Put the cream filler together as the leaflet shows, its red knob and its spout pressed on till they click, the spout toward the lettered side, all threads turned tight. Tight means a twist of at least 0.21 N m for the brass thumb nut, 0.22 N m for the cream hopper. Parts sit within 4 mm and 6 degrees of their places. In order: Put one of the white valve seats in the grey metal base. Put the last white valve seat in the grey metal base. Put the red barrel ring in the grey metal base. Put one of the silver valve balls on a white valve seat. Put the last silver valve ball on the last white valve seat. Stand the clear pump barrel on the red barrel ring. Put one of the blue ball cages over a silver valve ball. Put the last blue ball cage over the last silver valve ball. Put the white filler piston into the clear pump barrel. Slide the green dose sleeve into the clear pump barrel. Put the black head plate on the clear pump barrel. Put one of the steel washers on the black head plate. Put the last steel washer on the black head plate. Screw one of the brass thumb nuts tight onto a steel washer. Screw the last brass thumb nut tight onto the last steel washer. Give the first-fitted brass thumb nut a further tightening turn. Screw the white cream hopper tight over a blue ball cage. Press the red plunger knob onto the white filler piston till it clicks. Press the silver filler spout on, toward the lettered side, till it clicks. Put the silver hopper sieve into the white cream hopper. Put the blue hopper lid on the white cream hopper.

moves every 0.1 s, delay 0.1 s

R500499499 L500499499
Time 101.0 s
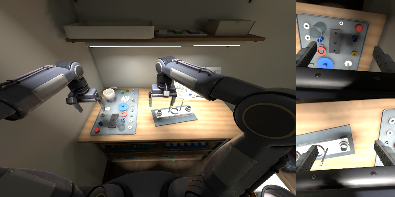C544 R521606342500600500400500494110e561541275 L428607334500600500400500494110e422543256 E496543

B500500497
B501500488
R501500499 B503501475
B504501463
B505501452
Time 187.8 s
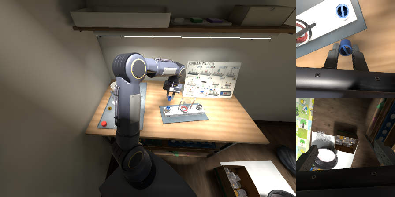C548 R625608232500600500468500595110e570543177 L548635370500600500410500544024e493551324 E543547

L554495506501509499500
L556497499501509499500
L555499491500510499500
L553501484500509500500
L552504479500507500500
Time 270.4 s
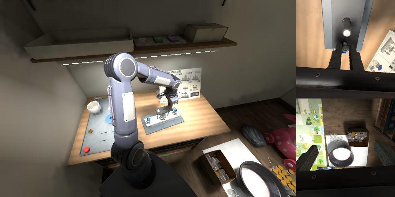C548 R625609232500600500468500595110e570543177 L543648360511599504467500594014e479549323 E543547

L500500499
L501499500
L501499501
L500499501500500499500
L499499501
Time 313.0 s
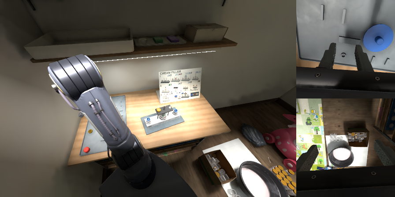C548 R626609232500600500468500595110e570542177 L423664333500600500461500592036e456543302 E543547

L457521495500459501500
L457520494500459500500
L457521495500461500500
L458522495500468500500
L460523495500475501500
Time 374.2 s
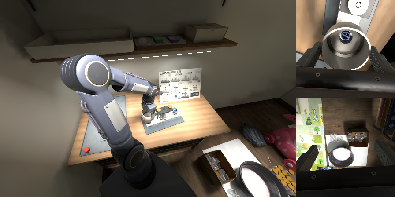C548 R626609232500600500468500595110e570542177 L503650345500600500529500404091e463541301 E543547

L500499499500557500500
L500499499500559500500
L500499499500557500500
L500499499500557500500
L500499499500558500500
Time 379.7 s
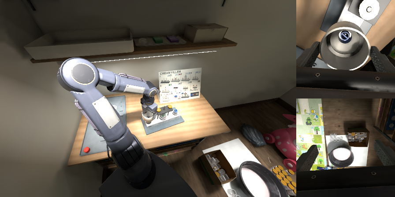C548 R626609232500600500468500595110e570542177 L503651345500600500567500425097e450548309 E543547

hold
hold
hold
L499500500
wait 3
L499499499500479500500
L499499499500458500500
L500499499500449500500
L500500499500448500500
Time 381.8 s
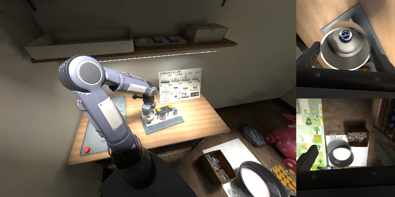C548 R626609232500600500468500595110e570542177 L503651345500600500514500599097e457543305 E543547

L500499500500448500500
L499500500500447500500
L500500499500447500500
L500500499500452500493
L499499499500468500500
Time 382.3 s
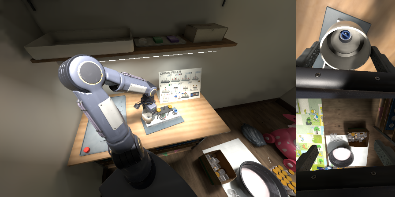C548 R626609232500600500468500595110e570542177 L503651345500600500428500570097e457543305 E543547

L499499499500488500500
hold
L500500500500504500500
L500500500500522500500
L499500500500541500500
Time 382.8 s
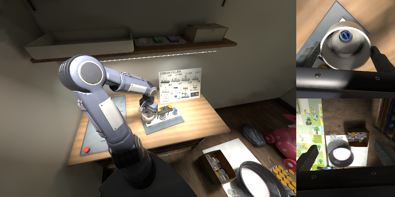C548 R626609232500600500468500595110e570542177 L503651345500600500419500559097e458543305 E543547

L499499499500550500500
L499499499500553500497
L499499499500553500500
L499499499500554500500e495503502
L499499500500552500500
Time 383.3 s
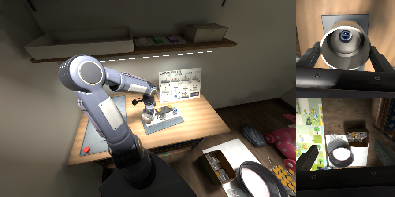C548 R625609232500600500468500595110e570543177 L503651345500600500497500600091e456544305 E543547

L499499500500552500500
L499499500500553500500
L499499500500553500500
L499499500500552500500
L499499500500552500500
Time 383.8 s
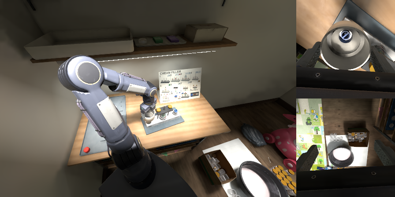C548 R626609232500600500468500595110e570542177 L503651345500600500579500561091e455545306 E543547

L500500500500552500500e494503504
L500500500500553500500
L500500500500552500500
L500500500500552500500
L500500500500553500500e491506505
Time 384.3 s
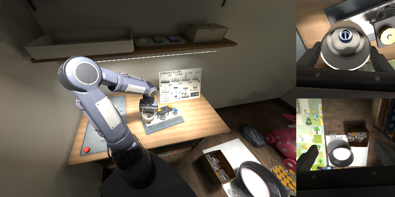C548 R626609232500600500468500595110e570542177 L503651345500600500596500472091e453546308 E543547

L500500500500550500506
L500499500500532500500
L500499500500513500500
hold
hold
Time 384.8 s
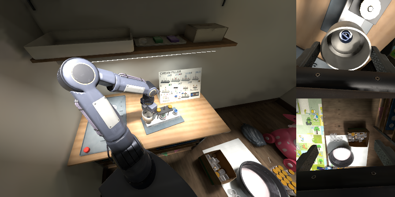C548 R626609232500600500468500595110e570542177 L503651345500600500565500424097e450548309 E543547

hold
hold
L500500499500479500500
L500500499500458500500e505496497
L500499500500447500500
L499499500500448500500
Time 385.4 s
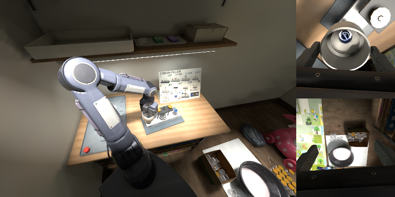C548 R626609232500600500468500595110e570542177 L503651345500600500593500463097e452547308 E543547

L499499499500448500500
L499500499500447500500
L500500499501447500500
L500500500500447500500
L499499499500448500500
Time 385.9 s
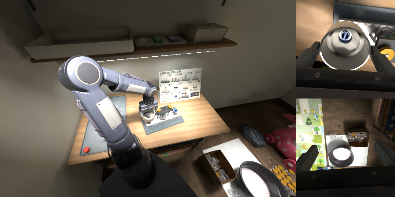C548 R625609232500600500468500595110e570542177 L503651345500600500585500553097e455545306 E543547

L499499499500447500500
L500499499500448500500
L500500500500447500500
L500500500500446500500e499500501
L499500499500447500500
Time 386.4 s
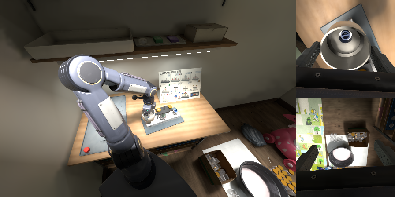C548 R625609232500600500468500595110e570542177 L503651345500600500506500600097e457544306 E543547

L499499499500447500500
L500499499500447500500
L500499500500448500500
L499500500500451500500
L499500500500468500500
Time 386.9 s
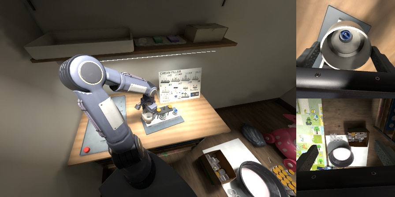C548 R625609232500600500468500595110e570542177 L503651345500600500424500565097e458543305 E543547

L499500499500487500500
hold
hold
L500499499500501500492
hold
L500499500500501500500
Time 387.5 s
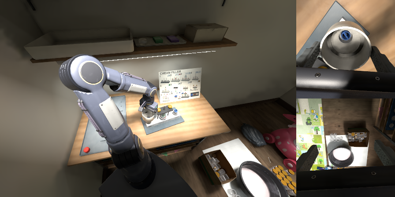C548 R626609232500600500468500595110e570542177 L503651345500600500417500556097e458543305 E543547

L499500500500504500500
L499500499500520499500
L500500499500538499496
L500500499500547500500
L499500499500548500500e496502503
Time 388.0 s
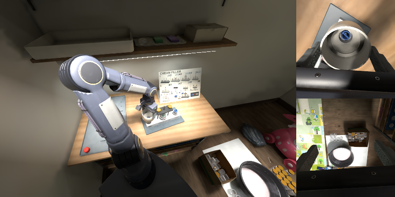C548 R625609232500600500468500595110e570542177 L503651345500600500443500582091e457543305 E543547

L499500499500548500500
L499500499500549500500
L499500500500549500500
L499500500500550500500
L499500500500549500500
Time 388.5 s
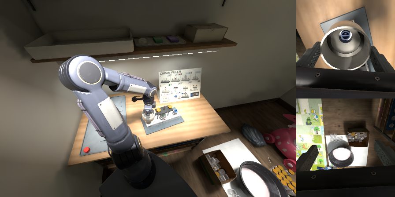C548 R625609232500600500468500595110e570542177 L503652345500600500527500596091e456544306 E543547

L499500500500547500500
L499500500500540500500
L499500500500532500500e495503503
L500500500500529500500
L500500500500528500500
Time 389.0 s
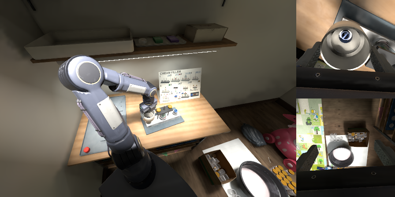C548 R625609232500600500468500595110e570542177 L503652345500600500584500555091e454545307 E543547

L500500500500527500500
L500500500500528500500
L500500500500528500500
L500500500500528500500
L500500500500528500500
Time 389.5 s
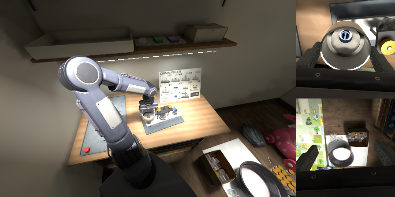C548 R626609232500600500468500595110e570542177 L503652345500600500600500507091e454546308 E543547

L500500500500527500500
L500500500500528500500
L500500500500528500500e494504504
L500500500500528500500
L500500500500526500500
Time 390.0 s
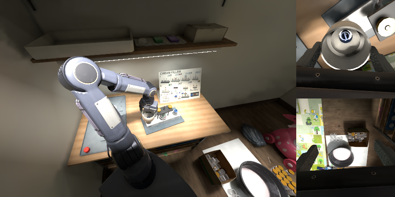C548 R626609232500600500468500595110e570542177 L503652345500600500591500459091e452547309 E543547

L500500500500500500500
hold
hold
hold
hold
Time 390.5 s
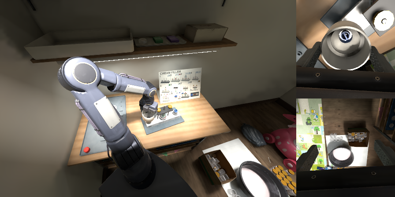C548 R626609232500600500468500595110e570542177 L503652345500600500589500454091e452547309 E543547

L500500500500499500500
L500500500500505500500
L500500500500510500500
L500500500500509500500
hold
L500500500500502500500
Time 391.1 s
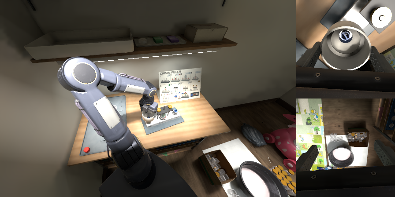C548 R626609232500600500468500595110e570542177 L503652345500600500584500446091e451547309 E543547

hold
L500500500500501500510
L500500500500501500506
hold
hold
L499499499
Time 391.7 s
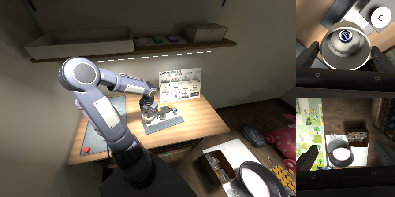C548 R626609232500600500468500595110e570542177 L503652345500600500583500445097e451547309 E543547

hold
hold
hold
L500490499
L499482499
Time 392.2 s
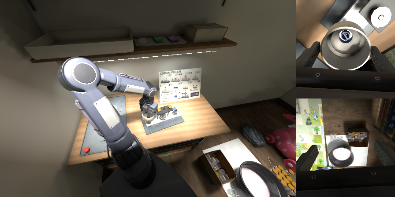C548 R626609232500600500468500595110e570542177 L503652345500600500583500445097e452546307 E543547

L497484498500499500500
L495492497
L494495497500498500500
L494497497
L494497496500498500500
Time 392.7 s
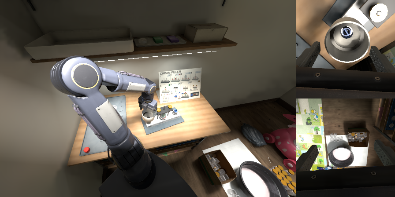C548 R626609232500600500468500595110e570542177 L501646344500600500585500447097e459541297 E543547

L494495497500498500500e505496489
L494494498e498499491
L494493498500499500500e493500493
L487493495500493500460e493499485
L473491488500480500460e494497470
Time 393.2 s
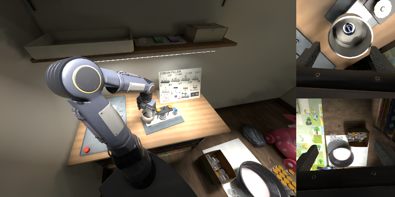C548 R626609232500600500468500595110e570542177 L499644343500600500586500449097e460539292 E543547

L461492483501467499460e497496458
L459495482501461500500
L463498484500462500460
L464499485500461501468
L463500485500461501500
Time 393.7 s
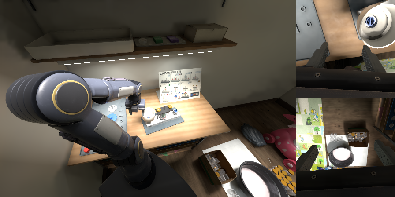C548 R626609232500600500468500595110e570542178 L481641336501600501600499506057e460538273 E543547

L463503484500461501500
L463504484500460500500e518498483
L465506484500462501500e520498489
L465508485500462501500e518498496
L465511485500461501500e515498503
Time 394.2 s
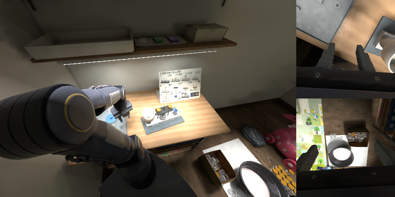C548 R626609232500600500468500595110e570543178 L462643328499600501572500570041e469537265 E543547

L466513485500462501500e512497509
L468514485500462501500e509497515
L468516484500461501500
L468517484500461501500
L468517484500462501500
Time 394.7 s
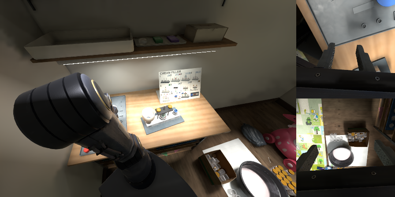C548 R626609232500600500468500595110e570542178 L445651320498600500509500600041e472536274 E543547

L468517484499461501500
L469517484499462501500
L468517484499461501500
L469517484500461501500
L469517484499461501500
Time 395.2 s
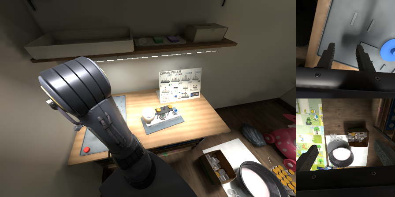C548 R626609232500600500468500595110e570542177 L429660312497600498442501582041e466537289 E543547

L469517484499461501500
L469517484499462501500
L469517483499461501500
L469517483499461501500
L469518483499463501500e469520521
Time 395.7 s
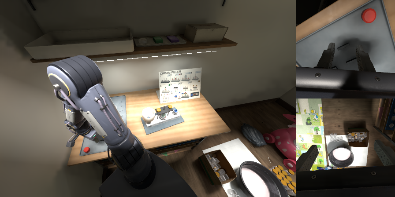C548 R626609232500600500468500595110e570542177 L412669304499600495403500524041e452545304 E543547

L468520483500469500500
L470520484500477500500
L478518489500487500500
L488512494
L495505497500499501500
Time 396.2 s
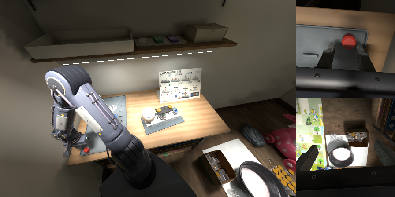C548 R626609232500600500468500595110e570542177 L399679296502600494402501482041e438555311 E543547

hold
hold
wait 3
L501500500
hold
hold
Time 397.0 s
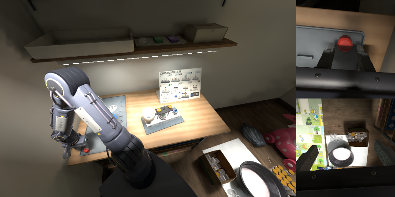C548 R626609232500600500468500595110e570542177 L398679296501600494402500481041e438555311 E543547

L501499500
hold
L500500500
L500505500
L500511500
L500517500
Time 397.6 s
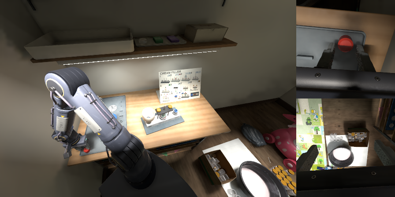C548 R626609232500600500468500595110e570542177 L398682296501600494402500482041e437556311 E543547

L500520500
L500517501
L500512500
L500506500500501500500
hold
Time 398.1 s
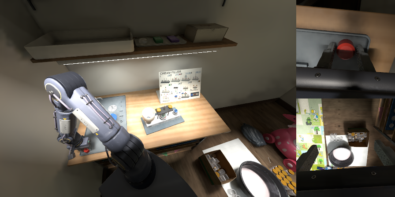C548 R626609232500600500468500595110e570542177 L398689296501600494402500482041e431561313 E543547

hold
L500500500500500500472
hold
hold
hold
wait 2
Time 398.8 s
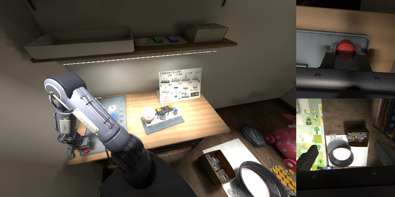C548 R626609232500600500468500595110e570542177 L398689297501600494402500482032e431562313 E543547

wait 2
L502490500
L507480502
L519474507
L532473513
L542474517
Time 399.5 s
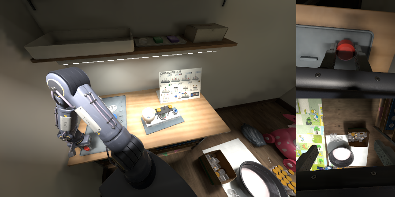C548 R626609232500600500468500595110e570542177 L405680299501600494402500482032e442553311 E543547

L547474519500501500500
L548475519
L548476519500501499500
L549476520500501499500
L550477520500501499500
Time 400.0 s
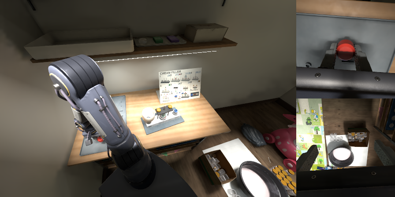C548 R626609232500600500468500595110e570542177 L430667310501600494401500484032e461540295 E543547

L550477521
L549477520500501500500
L548478519
L549478520500501499500e508498477
L550479522
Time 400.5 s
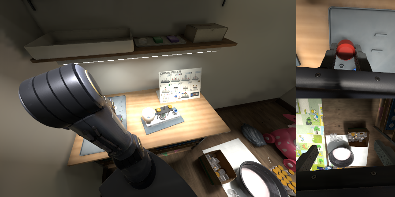C548 R626609232500600500468500595110e570542178 L455656320500600494401499487032e467536276 E543547

L550480523500501499500
L549481524
L549481524
L550481524500501498500
L552481524
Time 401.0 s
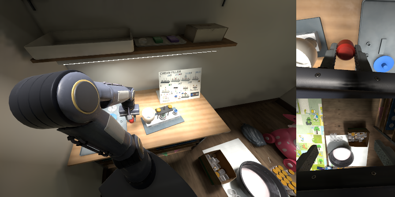C548 R626609232500600500468500595110e570542177 L481645332500600494401499489032e464537277 E543547

L550482524500501499500
L550482524499501499500
L551481524
L551481523500501499500
L550482523
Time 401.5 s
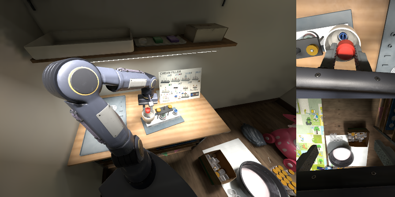C548 R626609232500600500468500595110e570542177 L507636344500600494400499491032e459540297 E543547

L549482523500501499500
L546484521500501499500
L543487520
L533492515e513516534
L522497509e510512524
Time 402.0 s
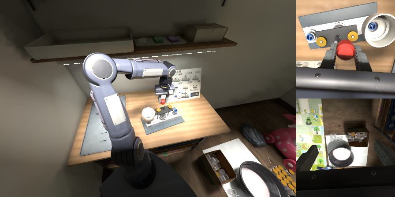C548 R625609232500600500468500595110e570542177 L530628354500600493400500492032e464549320 E543547

L510499504
hold
hold
hold
hold
hold
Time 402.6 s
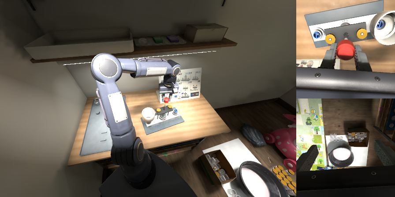C548 R625609232500600500468500595110e570542177 L533628355501600494400500492032e466550323 E543547

hold
L498499499
hold
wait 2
L499506499
L499513498
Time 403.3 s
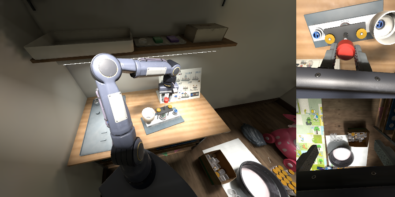C548 R625609232500600500468500595110e570542177 L533629355501600494400500492032e466550323 E543547

L499517499
L499517499
L499517499
L499513499
L499507499
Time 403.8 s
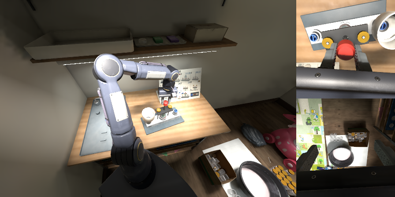C548 R625609232500600500468500595110e570542177 L532637355501600494400500492032e466552326 E543547

L499502499
hold
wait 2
L499501499
L499504499
L499506500
